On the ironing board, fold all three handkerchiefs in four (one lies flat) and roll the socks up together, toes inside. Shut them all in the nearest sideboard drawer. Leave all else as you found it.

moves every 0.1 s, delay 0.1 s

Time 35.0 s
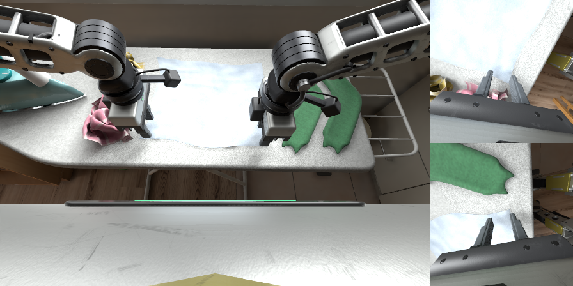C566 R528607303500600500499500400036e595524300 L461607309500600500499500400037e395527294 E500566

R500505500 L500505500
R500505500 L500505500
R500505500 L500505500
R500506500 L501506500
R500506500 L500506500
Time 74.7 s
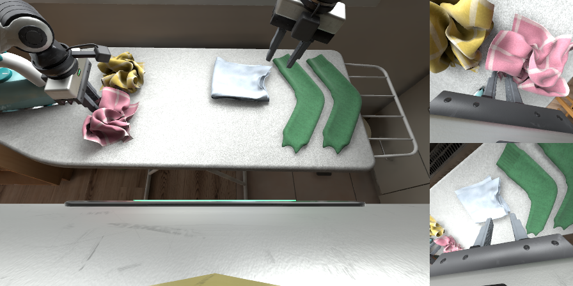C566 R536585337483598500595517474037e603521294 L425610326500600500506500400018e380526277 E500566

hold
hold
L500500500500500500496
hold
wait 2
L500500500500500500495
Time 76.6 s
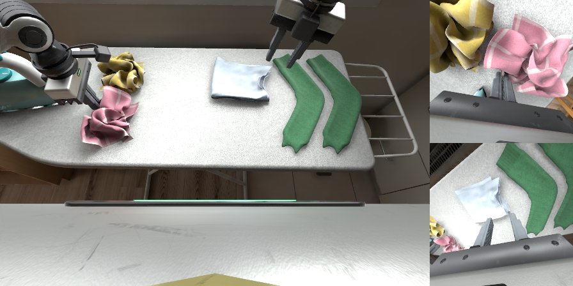C566 R536585337483598500595517473037e603521295 L425610326500600500506500400002e380526277 E500566

R479502496498510500500 L499497499500501498500
R474502494497513500500 L499496499500501497500
R471502494498515500500 L498496499500501497500
R469502494498515500500 L497495498501501498500
R469502493497515500500e477497513 L497495498500501498500
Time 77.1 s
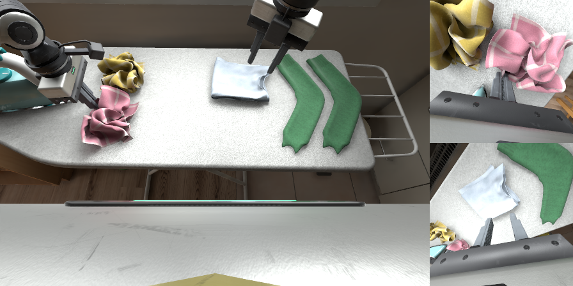C566 R524586335483599500587515453037e596521300 L424608326504600500505500400002e379526275 E500566

R469502493497515500500 L497496498500501497500
R468503494497516500500 L497497498500501497500
R468504494497516500500 L497497498500501497500
R468503494498515501500 L497496498500501497500
R468503494498515501500 L496496497500501496500
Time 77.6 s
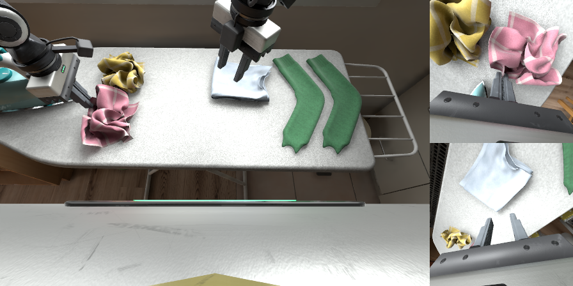C566 R507587331483599499570511430037e583521306 L423606325509600500503500400002e377525271 E500566

R467503494498515500500 L495497495500501495500
R466503494497515500500 L494497494500501495500
R466503494497516500500 L494497495500501496500
R467504494497516500500 L495497495500501496500
R467505494498515500500 L495497495500500495500
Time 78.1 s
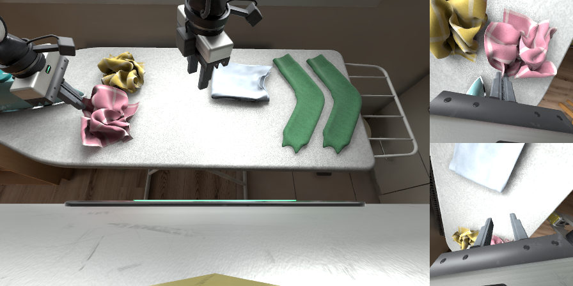C566 R489589328483598499547508412037e567522311 L420604322517599500501500400002e374525265 E500566

R466505494498515501500 L495497495500501495500
R466505495498515501500 L496498496500501496500
R467506496498515500500 L497499498500501497500
R467507496498514500500e467502497 L498500499500500497500
R467510496498512500500 L499500500500500498500
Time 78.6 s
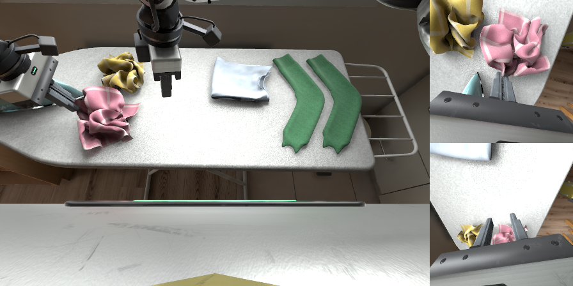C566 R471592326483598500521504402037e550525311 L418603320524597500499500400002e373525260 E500566

R468513497498510500500
R471514497498509501500
R475512498499508501500
R482509499500505500500
R489506499500503500500
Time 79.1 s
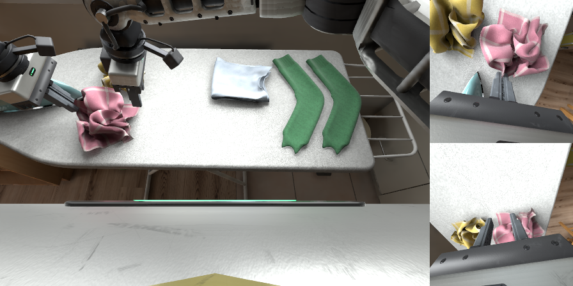C566 R455598324482598499502500400037e533529308 L417603320526597500500500400002e373526260 E500566

R496503500
R499501500
hold
hold
hold
R500501500
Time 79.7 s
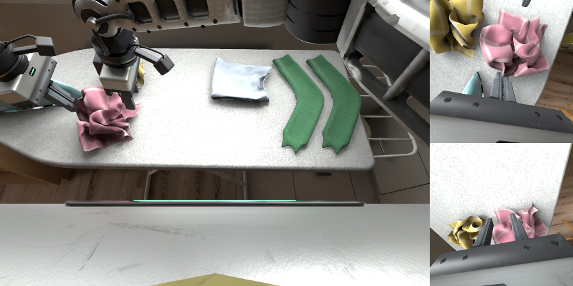C566 R452600324482598500499500400037e530531307 L417603320526597500500500400002e373526260 E500566

R499502500500500499497
R498503500
R497504500500500499500
R498505500500500498500
R498505500500500498500
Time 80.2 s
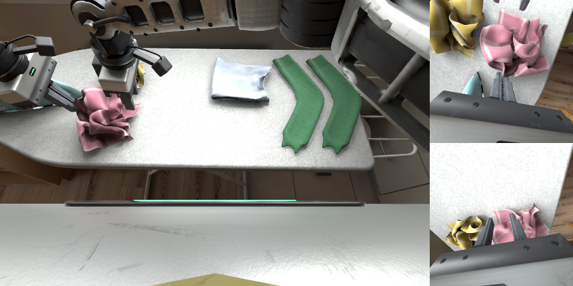C566 R451602324484599500499500400034e528531306 L417603320526597500500500400002e373526260 E500566

R497505500500500498500
R497505500
R498505500500500499500
R499505500501500498500
R499506500
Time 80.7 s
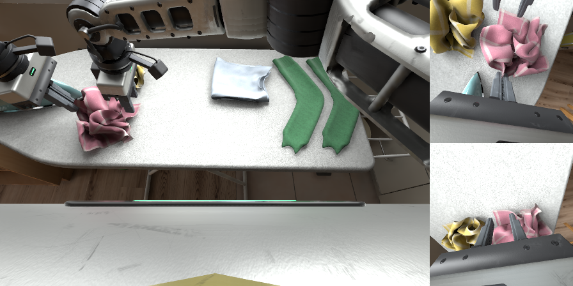C566 R450604324487599500499500400034e525533305 L417603320526597500500500400002e373526260 E500566

R499506499500500498500
R499506500
R499505500
R500505500
R500506500
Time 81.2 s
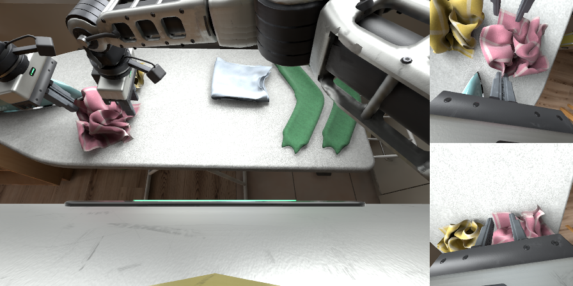C566 R449607324489599500499500400034e522535303 L417603320526597500500500400002e373526260 E500566

R500506500
R500506500
R500506500e500508499
R500506500e500509499
R500506500e502509498
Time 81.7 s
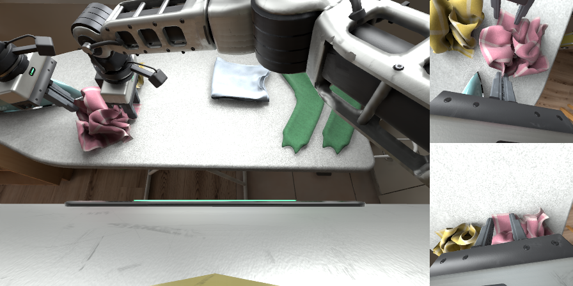C566 R449610324489599500499500400034e522537302 L417603320526597500500500400002e373525260 E500566

R500500500500500500497 L500500500
R500500500500500500496
hold
R500500500
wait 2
R500500500500500500503
R500501500
R500502501
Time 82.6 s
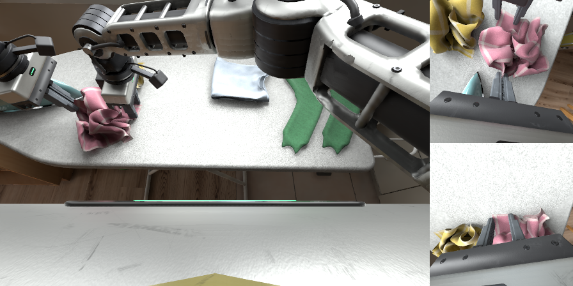C566 R449611324489599500499500400030e522539302 L417603320526597500500500400002e373526260 E500566

R500503500
R500504500500500500493
hold
R500504500500500500495
R500503500
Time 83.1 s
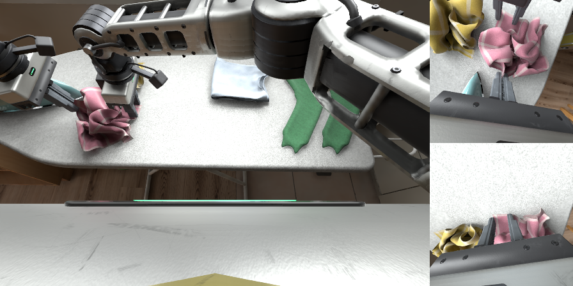C566 R449611324489599500499500400026e522539302 L417603320526597500500500400002e372526260 E500566

R500503501500500500495
hold
R500503500500500500495
hold
R500503500500500500496
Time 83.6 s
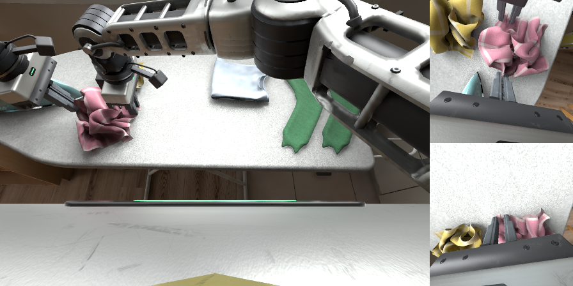C566 R449611324489599500499500400013e522539302 L417603320526597500500500400002e372526260 E500566

hold
hold
R500503500500500500497
hold
R501504501500500500505
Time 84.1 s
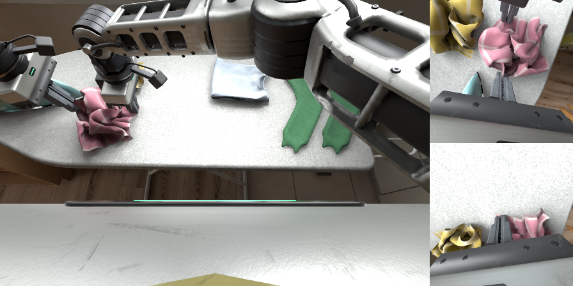C566 R449611324489599500499500400002e522539302 L417603320526597500500500400002e372526260 E500566

R501504501500500500495
R501503501
hold
hold
R500504501
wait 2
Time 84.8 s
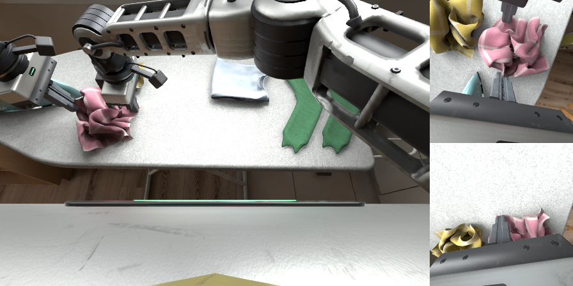C566 R449611324489599500499500400000e522539302 L417603320526597500500500400002e372526260 E500566

hold
R501503501
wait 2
R501501500 L500498500
R502498500 L501496500500500501500
R503492500 L502493500500500502500
R504485499 L503490499500501503500
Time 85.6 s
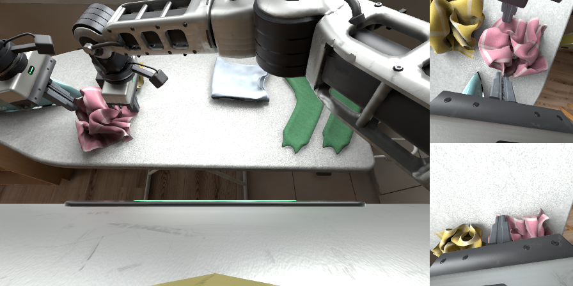C566 R450610324489599500499500400000e522539302 L418602320525597500500500400002e373525259 E500566

R507481499501500499500 L505488498500501503500
R509481498 L505487498500500504500
R510482498 L506487499500500503500
R511483497 L507487499499500503500
R514484497499499499500 L507488498
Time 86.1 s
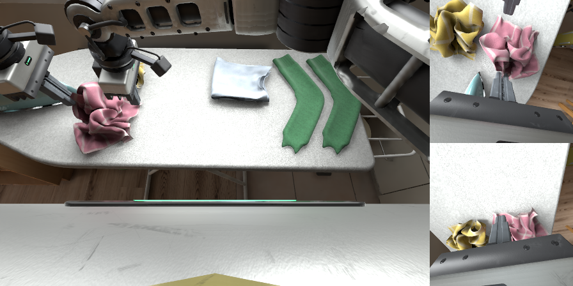C566 R454600323490599501499501400000e528533306 L420595319519598500499500400002e373524260 E500566

R516485497 L507488498500500502500
R516486496500500499500 L507489498500500503500
R517486496 L508489499500500503500
R519486496 L509489499500500502500
R520486496499500499500 L509489498500500502500
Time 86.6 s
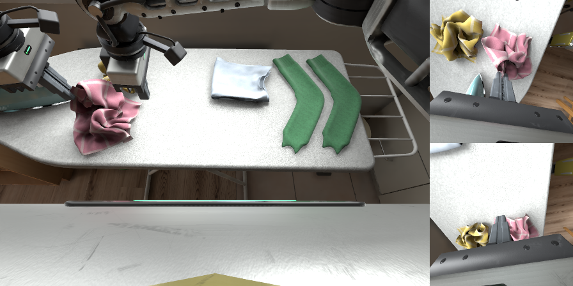C566 R462593321491600501499501400000e537527309 L424590319515599500499500400002e373523262 E500566

R520487496 L509489498500501503500
R519487496500500499500 L509489498
R519487496 L509488498500500502500
R519487496500500498500 L509488497500500503500
R519487496 L510488498500500503500
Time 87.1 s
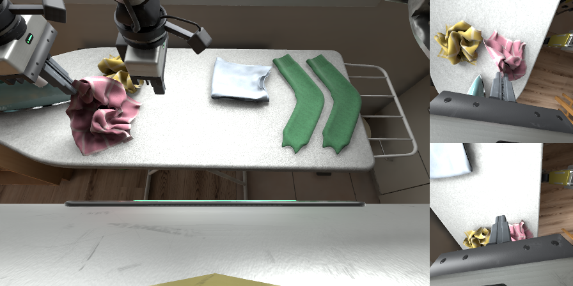C566 R473585318492600501499501400000e548522311 L429583317510600500499500400002e374521265 E500566

R518487496500500498500 L510489498499500502500
R517486497500500498500 L510489498499500502500
R517487497499500498500 L510488498500500502500
R518487497499500498500 L510488498500500502500
R518487496500500498500 L511488497500500503500
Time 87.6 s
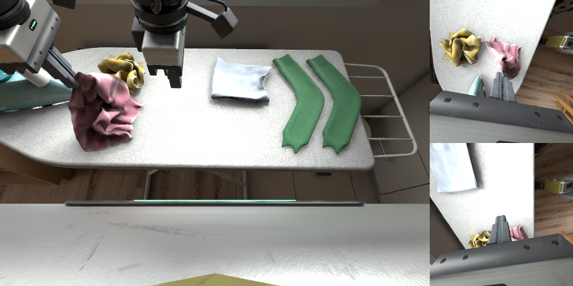C566 R483578316496600500499500400000e556517311 L435576316505600500499500400002e376519269 E500566

R518487496500500498500 L511488497
R518487496500500498500 L512488498500500502500e506490510
R517489497500500498500 L510490498500500502500
R514490498500500498500 L509491498500500502500
R510493498 L507493498
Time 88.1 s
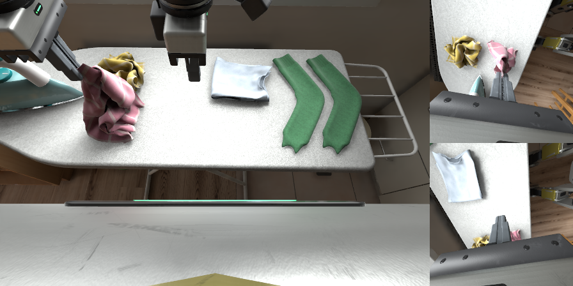C566 R492571314499600501499501400000e564513310 L440570315501600500499500400002e379515274 E500566

R506496498 L504496499500500501500
hold
hold
hold
R500500500 L500500500
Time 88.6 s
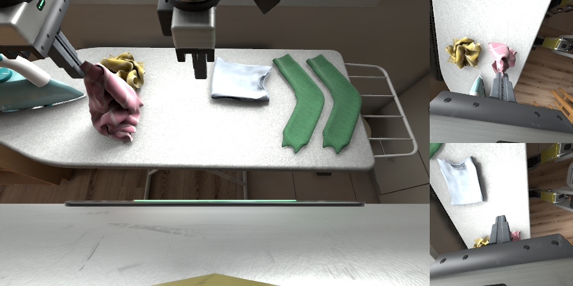C566 R494569314500600501499501400000e567512310 L442569314500600500499500400002e381513276 E500566

hold
hold
hold
hold
hold
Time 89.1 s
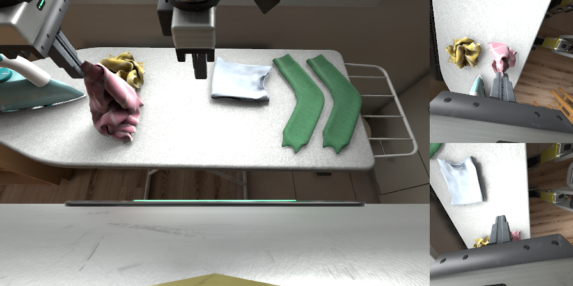C566 R494569314500600501499501400000e567512310 L442569314500600500499500400002e381513276 E500566

hold
R497501500 L498500500
R494503501500500499510 L495501500500500499500
R489507502500500499509 L491502499500500497500
R484510502499500500507 L488502499500500496500
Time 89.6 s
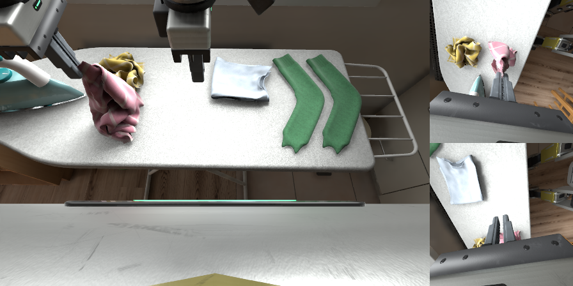C566 R493570314501600501499501400010e565512310 L440569314501600500499500400002e380514275 E500566

R480512503 L485503499500500495500
R478514504500500500508 L483504499500500495500
R477515504 L482505499500500495500
R477515503500500500508 L482506498500500495500
R478515504 L483506498500500495500
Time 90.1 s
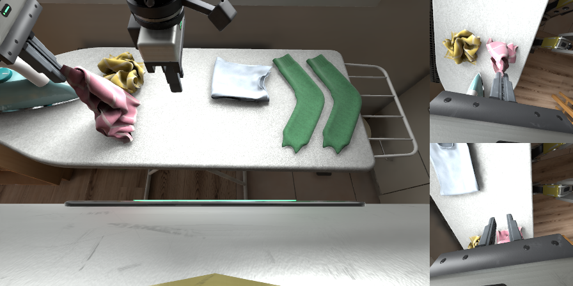C566 R482577316501600500499500400032e554516311 L432571314510599500499500400002e375518265 E500566

R478516504500500500503 L484506499500500495500
R478516504 L484507499500500494500
R479516505500500501500 L484508499500500494500
R479517505501500502500 L485509498500500494500
R479517505501500503500 L486510498500500494500
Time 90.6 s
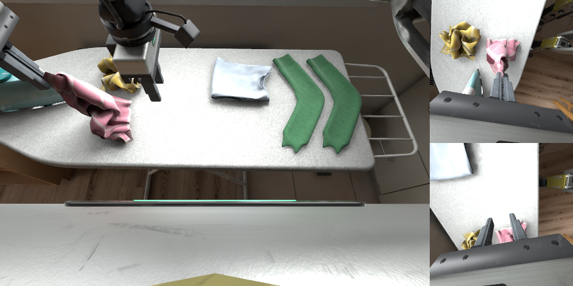C566 R471585318501600499499499400035e542521310 L424574313520598500499500400002e371521255 E500566

R479517504 L485511499500500494500
R480517505500500502500 L486511499500500494500
R482516504500500502500 L488511498500500494500
R485514504500500502500 L490510498500500495500
R489509503 L492507499500500497500
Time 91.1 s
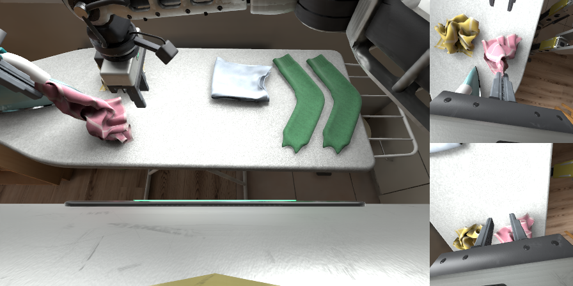C566 R459595321497600499499499400035e532528308 L416581312532595500499500400002e370524247 E500566

R493506502 L495504500500500498500
L498502500
hold
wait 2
L501500501500501500500 B500500501
R501500501500501501500 L502500502 B500500503
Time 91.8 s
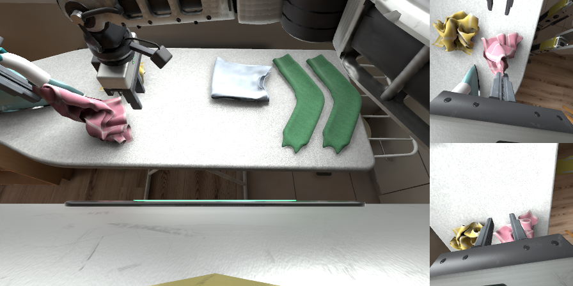C566 R457597322496600499499499400035e528530306 L414582312534594499499500400002e370524245 E500566

R503500501 L503500502 B500500507
R504500502500501500500 L503500503500501500500 B500500510
R504500502 L504500504 B500500514
R506500503500502500500 L505500505500502500500 B500500516
R508500503500503500500 L507500507500503500500 B500500519
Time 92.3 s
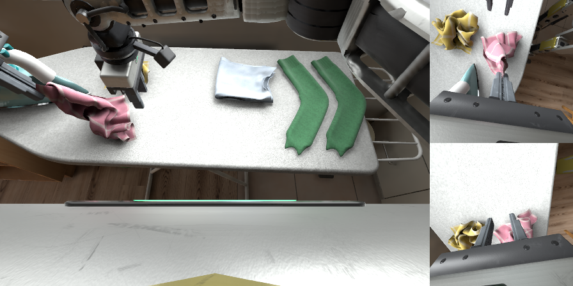C566 R458597322495600500498500400035e530530307 L416582314534594499497500400002e370524248 E500566

R510500504500503500500 L509500508500503500500 B500500520
R512500505500503500500 L511500509500503500500 B500500522
R513500505500504500500 L512500510500504500500 B500500522
R513500505500504500500 L512500511500504500500 B500500522
R514500505500504500500 L513500511500504500500 B500500521
